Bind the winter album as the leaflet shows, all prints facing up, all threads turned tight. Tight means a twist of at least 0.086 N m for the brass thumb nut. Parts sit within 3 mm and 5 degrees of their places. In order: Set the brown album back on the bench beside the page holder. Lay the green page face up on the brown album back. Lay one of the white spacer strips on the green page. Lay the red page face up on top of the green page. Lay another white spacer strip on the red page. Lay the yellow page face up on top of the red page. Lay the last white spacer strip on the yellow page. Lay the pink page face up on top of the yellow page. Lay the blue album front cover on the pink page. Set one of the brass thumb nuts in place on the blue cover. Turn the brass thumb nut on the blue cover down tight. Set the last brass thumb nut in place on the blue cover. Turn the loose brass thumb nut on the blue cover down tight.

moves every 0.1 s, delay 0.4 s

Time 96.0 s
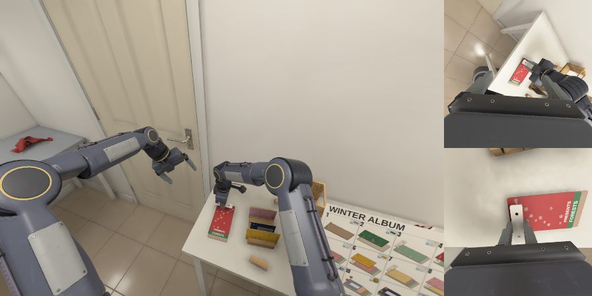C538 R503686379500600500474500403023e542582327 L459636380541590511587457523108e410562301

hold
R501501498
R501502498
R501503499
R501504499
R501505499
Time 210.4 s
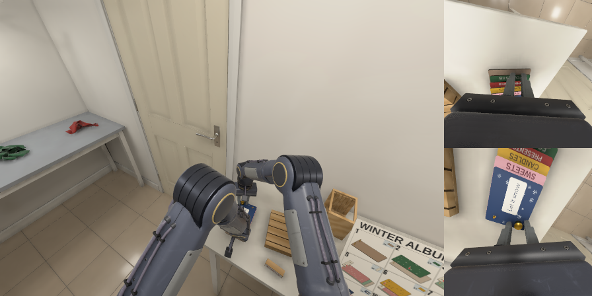C538 R526687382500600500400500494027e546577325 L511692348495593536411480541012e492566302

R499499499500444500500
R500500499500443500500
R500500499501443500500
R500499499501443500500
R499499499500443500473
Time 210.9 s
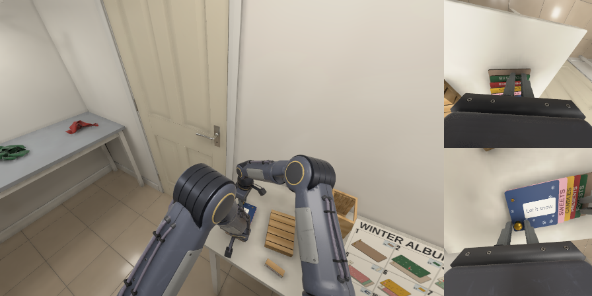C538 R526687382500600500454500411027e554580327 L511692348495593536411480541012e492566302

R499500499500444500500
R499500499500451500500
R499499499500488500500
R500499499500531500500
R500499499500553500500
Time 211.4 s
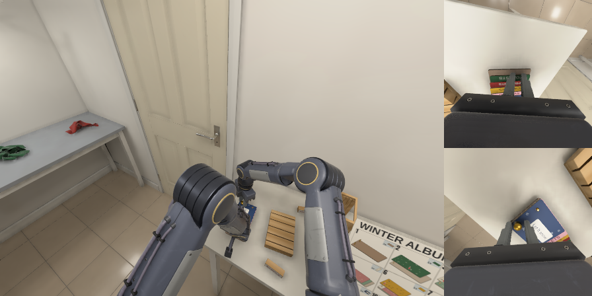C538 R526687382500600500553500415027e562584328 L511692348495593536411480541012e491566302

R500499499500557500500
R499499499500557499500e488494499
R499499499500556499500
R499499499500557500500
R500499499500558500500
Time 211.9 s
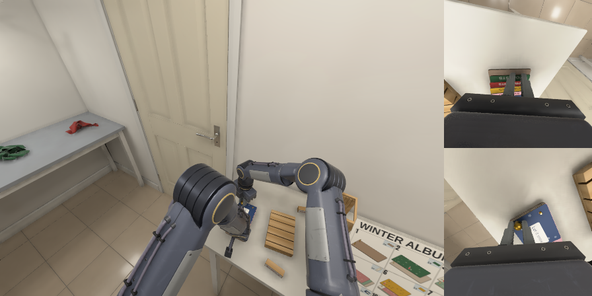C538 R526687382499600500552500414017e562584328 L511692348495593536411480541012e492566302

R500499499500556500500
R500499499500556500500
R500499499500557500500
R500499499500557500500
R500499499500556500500
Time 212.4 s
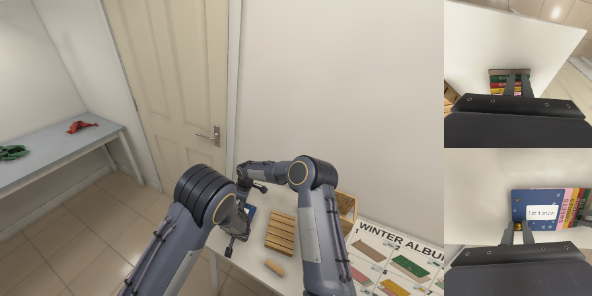C538 R526688382500600500452500412017e555580327 L511692348495593536411480541012e492566302

R499499500500555500500
R499499500500548500500
R499499500500538500500 L499502498
R500499500500528500500
R500499500500521500500 L499501498
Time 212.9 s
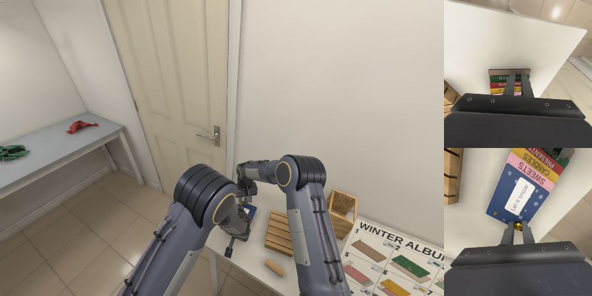C538 R526688382500600500400500496017e546578326 L511692348495593536411480541012e492566302

R500499499501515500500
R500499499501511500500 L499502498
R500499499500506500500
hold
L499501498
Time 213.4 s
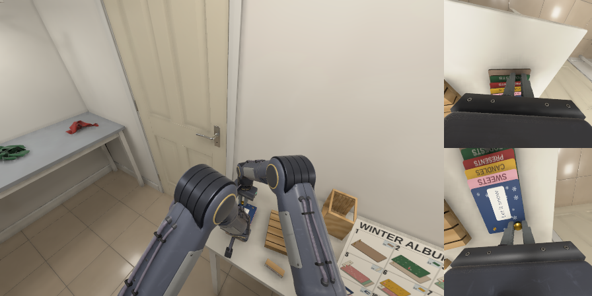C538 R526688382500600499418500557017e540577325 L511692348495593537411479541012e492566302

R499499500
hold
R499499500500502500500 L499502498
R499499500500509500500
R499499500500516500500
R499499500501517500500
R499499499501515500500
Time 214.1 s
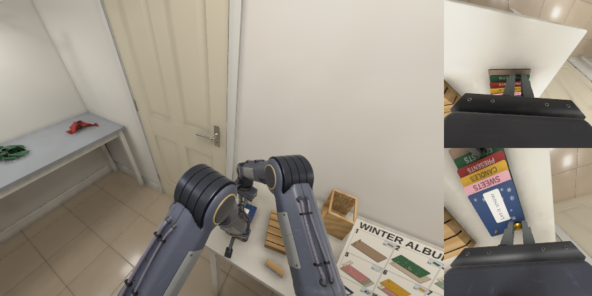C538 R526688382500600500424500565017e539577324 L511692348495593537411479541011e492566302

R499499499500514500500
R499499499500514500500
R499499499500509500500
L499501498
hold
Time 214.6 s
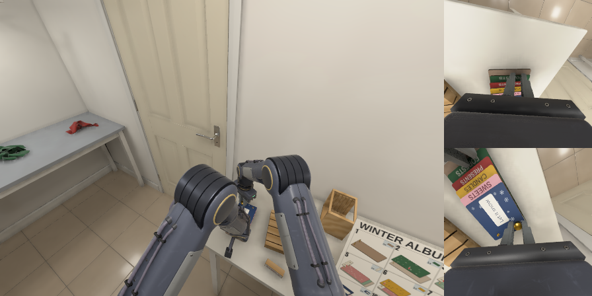C538 R526688382500600500440500580017e537577324 L511692348495593537411479541011e492566302

hold
R499499499500500500510
R500499499500500500509 L499502499
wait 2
L499501499
hold
R499499499500489500500
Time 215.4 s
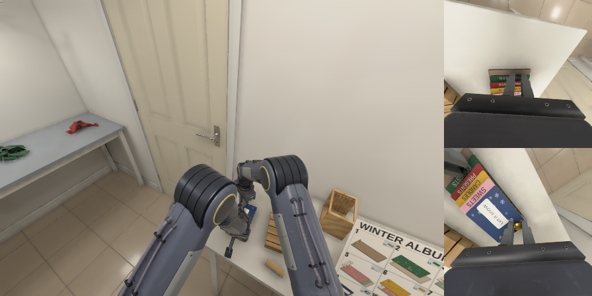C538 R526688382500600500451500587017e536577324 L511692348495593536411479541012e492566302

R499499499500469500500
R500499500500454500500
R500499500501450500500
R500499499501461500500
R499499499500481500500
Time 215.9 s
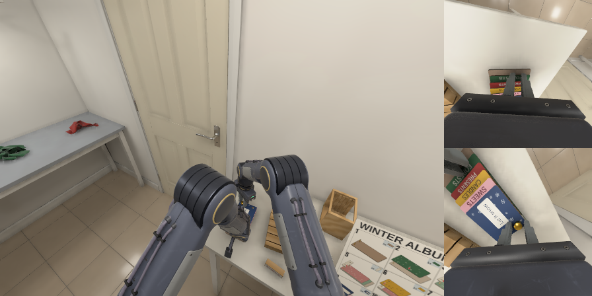C538 R526688382500600500450500587026e536577324 L511692348495593536411480541012e492566302

hold
hold
hold
R505477498500499500500 L497479491
R514457497500498500500 L493456485
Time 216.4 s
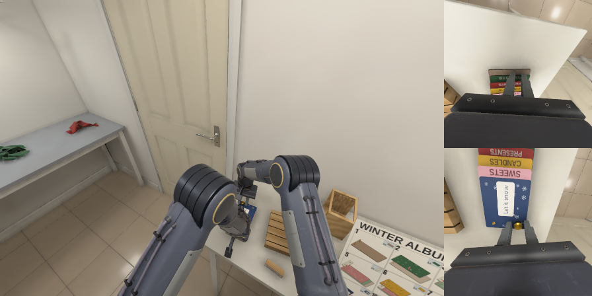C538 R526688382500600500405500532026e543577325 L511692348495593536411480541012e492566302

R532455494501496500500 L481444487
R550467491500494500500 L467445495
R561477491499493500500 L458447501
R562481491500493500500 L456449502
R562481490500492499500 L454449502
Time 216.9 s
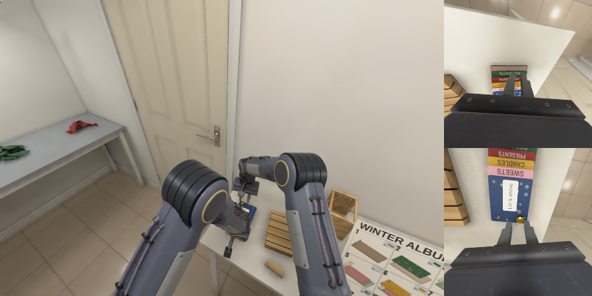C538 R528679381500600500404500529026e545572321 L510683345495593536411480541012e486559298

R561480490500492499500 L455450502
R563480490500492500500 L454449503
R562481490500493500500 L456450503
R562481490500493499500 L456449503
R561481491500493499500 L456450502
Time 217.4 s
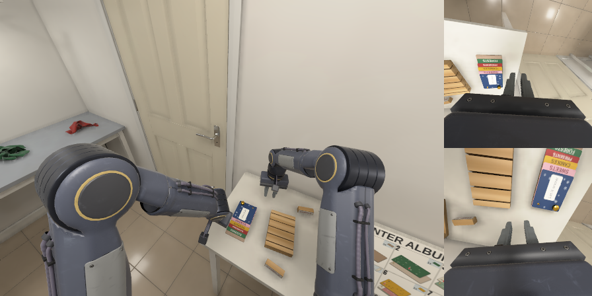C538 R555667377499600500402499519026e564562313 L493658344496593536411480541012e453542288

R552484492500493500500 L462457502
R542487493500494500500 L470465502
R529491495500496500500 L479476501
R519493497 L485484500501500501500
R509496498500499499500 L492492500
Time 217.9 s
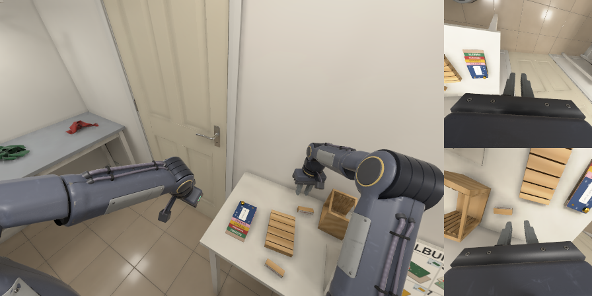C538 R591656372500600500400500504026e579559304 L467629347496593536411480541012e429538268

hold
hold
hold
hold
hold
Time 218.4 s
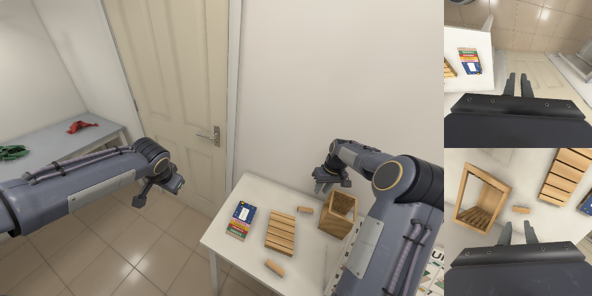C538 R606652370500600500400500497026e585560302 L456617348495593537411479541012e423539260

R498500499 L500500499
hold
R499499499
hold
hold
B500498499
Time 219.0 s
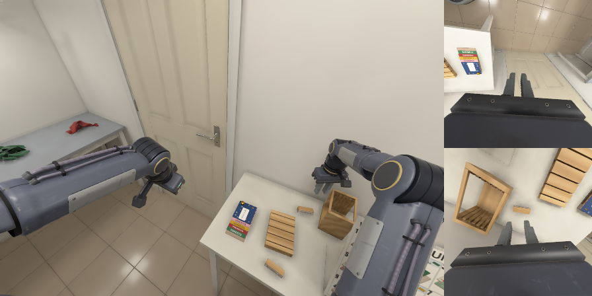C538 R605652370500600500400500497026e584560302 L457617348495593537411479541012e423539260

B499492494
B498482488
B497473482
B497464476
B496456470
B495448466
L502499498 B493442462
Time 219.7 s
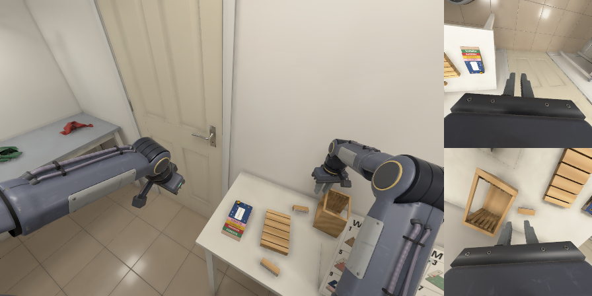C538 R606651370501600500400501497026e584560302 L457617348495593537411479541012e423539260

B492437458
B492433454
B492431453
B491429452
B491429452
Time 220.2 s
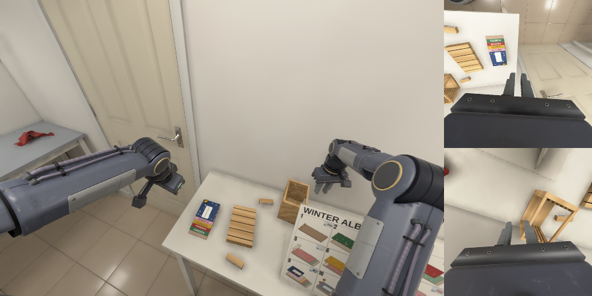C538 R606652370500600500400500497026e580560303 L457617347495593537411479541012e420539259

B492430453
B492432455
B492437458
B493442461
R498498499500500500500 B494448464
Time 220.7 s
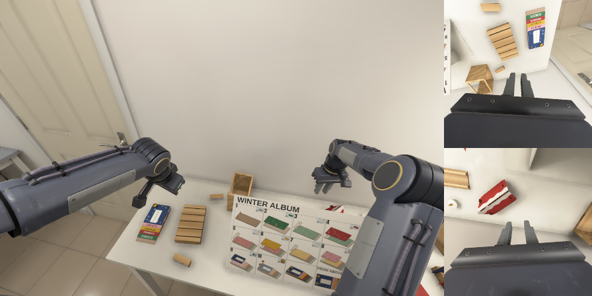C538 R605652370500600500400500497026e579560303 L457617347495593537411479541012e419539259

B495454469
B496462474
B498471480
B498479486
R498499499 B499489493
